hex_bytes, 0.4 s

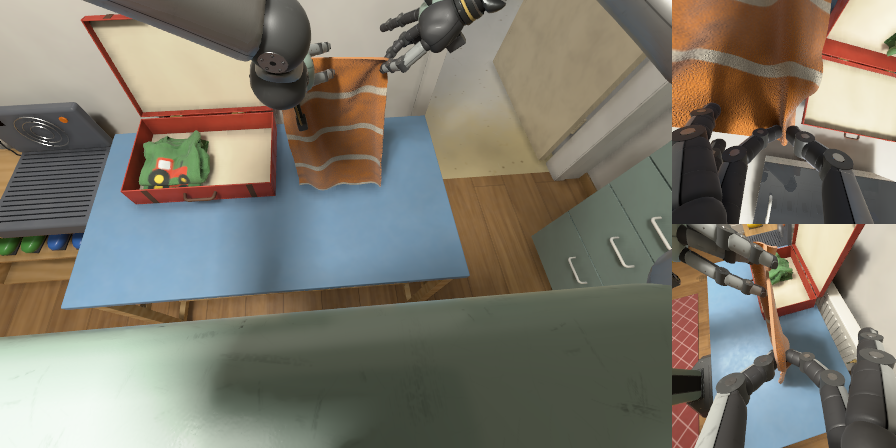R 105 401 556, -68 72 10, 15 0 99, 1, tips 0 -10 146, 23 87 141, 0 8 148, -23 87 141. L -90 401 536, -7 55 83, -98 11 -16, 1, tips 0 10 145, 23 -78 145, 0 -9 147, -23 -78 145. Base. Head -5 64. Camera 805, 0 90 44, 100 0 0

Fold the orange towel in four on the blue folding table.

6C26AC8E480179D806FFF8008008008008008008008008008008008009FA8467B87EB83E7EAFFF800800800800800800800800800800800800800800800800800
